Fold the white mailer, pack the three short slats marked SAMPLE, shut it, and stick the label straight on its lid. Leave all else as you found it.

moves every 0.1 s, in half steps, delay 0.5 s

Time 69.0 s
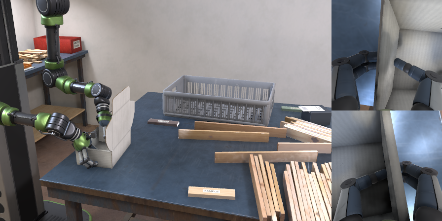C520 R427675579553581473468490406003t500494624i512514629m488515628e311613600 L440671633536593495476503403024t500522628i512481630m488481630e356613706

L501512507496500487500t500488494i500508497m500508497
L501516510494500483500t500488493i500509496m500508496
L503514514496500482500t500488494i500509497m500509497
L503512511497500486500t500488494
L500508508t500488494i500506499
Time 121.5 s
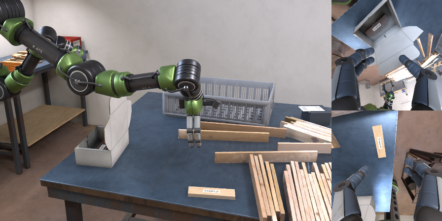C520 R524616518510599498481500402077t500452646i512547646m488547646e434569534 L417594615541591491574472561055t500537645i512465647m488465646e321606632

hold
hold
R497502500 L497502500
R496510501e503510500 L496512501e503512500
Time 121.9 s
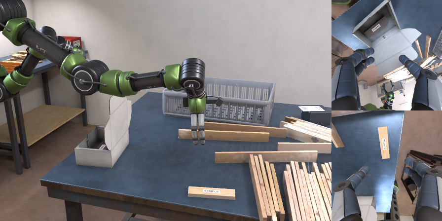C520 R526617522510599498483500401077t500452646i512547646m488547646e436569535 L417594616541591492572473563055t500537645i512465647m488465646e320606631

R494524503e503524500 L496526501e503528500
R496538501e503538500 L496540501e503542500
R497550500e503544500 L497552500e500548500
R497560500e503546500 L497560500e496552501
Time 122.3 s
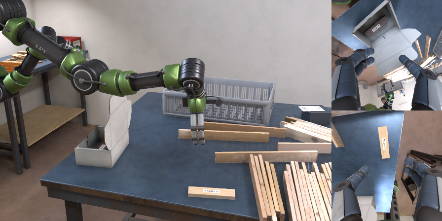C520 R526617522510599498483500401077t500452646i512547646m488547646e436569535 L417594615541591492573473563055t500537645i512465647m488465646e320606630

R497556500e501546499 L497558500e497552500
R496550501e503546500 L497552500e500550500
R496546501e503546500 L497548500e503548500
R496544501e503544500 L496546501e504548499
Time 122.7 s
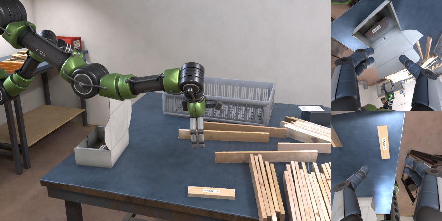C520 R526622522510599498483500401077t500452646i512547646m488547646e436575535 L417600616541591492573473563055t500537645i512465647m488465646e320613631

R497544500e503544500 L497546500e504548499
R497546500e503546500 L497548500e504548499
R496546499e501546499 L497548500e504550499
R496548499e501548499 L497550500e501550499
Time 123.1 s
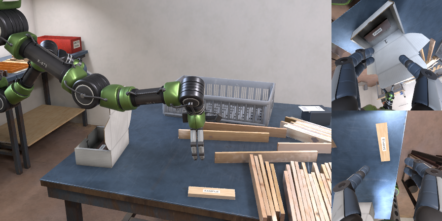C520 R526631522510599498483500401077t500452646i512547646m488547646e436582535 L417609616541591492573473563055t500537645i512465647m488465646e319620631

R497548500e501546499 L497550500e501550499
R496548501e503546500 L497548500e501550499
R496546501e503546500 L497546500e503548500
R496544501e503546500 L497546500e503548500
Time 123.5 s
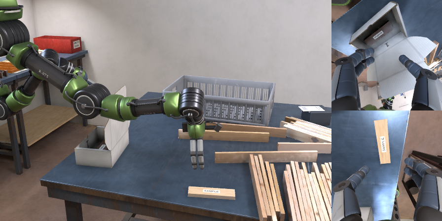C520 R526641522510599498483500401077t500452646i512547646m488547646e436593535 L417619616541591492573473563055t500537645i512465647m488465646e319631631

R497540500e503544500 L497542500e506546497
R497530500e504540499 L497532500e510542496
L497516500
hold
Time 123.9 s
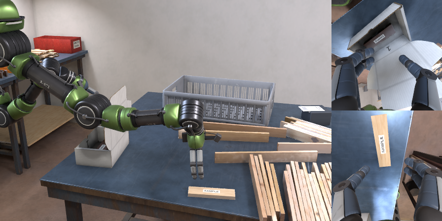C520 R526650522510599498483500401077t500452646i512547646m488547646e435602535 L417628616541591492572473563055t500537645i512465647m488465646e319640631

R497498500
hold
hold
hold
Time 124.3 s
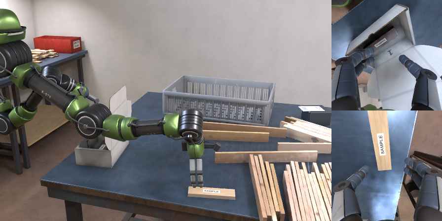C520 R526657522510599498483500401077t500452646i512547646m488547646e436609535 L417635616541591492572473563055t500537645i512465647m488465646e320646631

R503520511t500502500i500497500m500497500 Lt500498500i500502500m500502500
R506542520500498500500t500505500i500495500m500494500 Lt500490500i500510500m500510500
R504558518i500495500 Lt500497500i500503500m500502500
R501560510t500505500i500495500m500495500 Lt500498500i500502500m500502500
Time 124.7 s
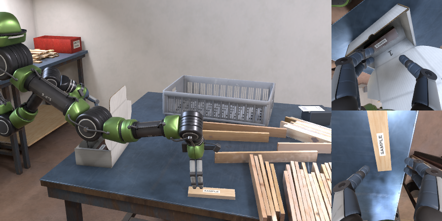C520 R526658522510599498483500401077t500452646i512547646m488547646e436610535 L417635616541591492572473563055t500537645i512465647m488465646e320647630

R497550503t500505500i500495500m500495500 Lt500498500i500501500m500501500
R497536500t500505500i500495500m500495500 Lt500494499i500505499m500505499
R497520500t500505500i500495500m500495500 Lt500498500i500503500m500503500
R497506500t500505500i500495500m500495500 Li500501500m500501500
